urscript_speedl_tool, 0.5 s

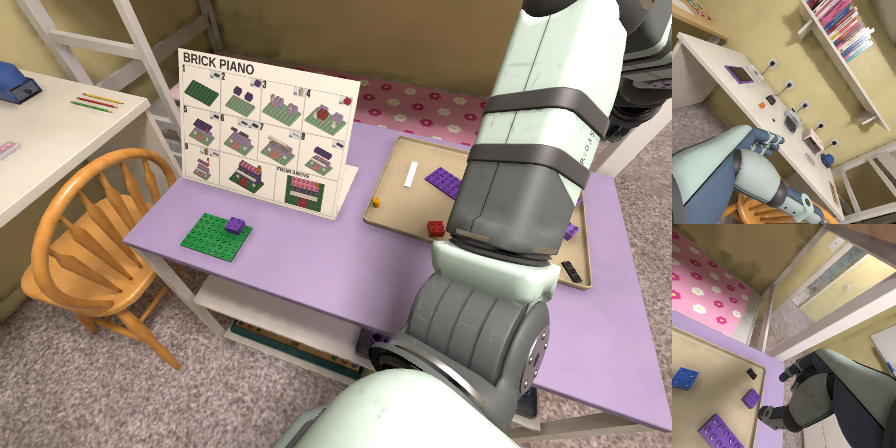R 501 404 492, -1 100 -1, 76 1 65, 25, tips 13 14 105, 13 65 105, 5 37 63, -8 34 55. L -506 332 38, -16 -9 98, 94 -31 12, 81, tips 13 10 103, 18 -89 104, 3 -89 105, -11 -90 102. Base. Head -47 53. Camera 589, 0 80 60, 100 0 0

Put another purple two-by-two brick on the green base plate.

speedl(in_tool([-0.062, 0.092, 0.165, 0.00, 0.01, 0.10]), a=5) # right
rq_move(176) # right
set_thumb([0.000, 0.000, 0.000]) # right
set_index([0.000, 0.000, 0.000]) # right
set_middle([0.000, 0.000, 0.000]) # right
set_ring([0.000, 0.000, 0.000]) # right
speedl(in_tool([0.000, 0.001, 0.000, 0.00, 0.00, 0.00]), a=5) # left
rq_move(0) # left
set_thumb([0.000, 0.000, 0.000]) # left
set_index([0.000, 0.000, 0.000]) # left
set_middle([0.000, 0.000, 0.000]) # left
set_ring([0.000, 0.000, 0.000]) # left
set_base([0.000, 0.000, 0.000])
set_head([0.00, 0.00])
